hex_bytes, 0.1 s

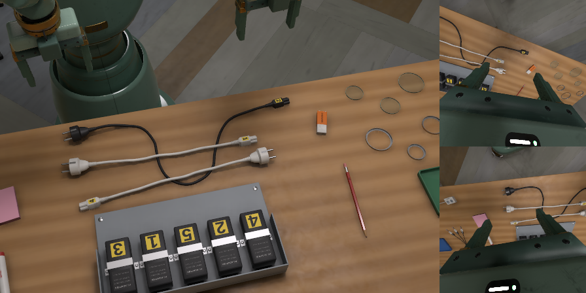R -277 722 616, 0 100 0, 93 0 36, 94. L 106 706 724, -1 100 -1, 94 1 34, 94. Camera 1768, 2 84 54, 100 -2 0

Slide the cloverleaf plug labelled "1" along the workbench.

76C7CA8847D480F8D33717A47EA89A80A7F38DE37D
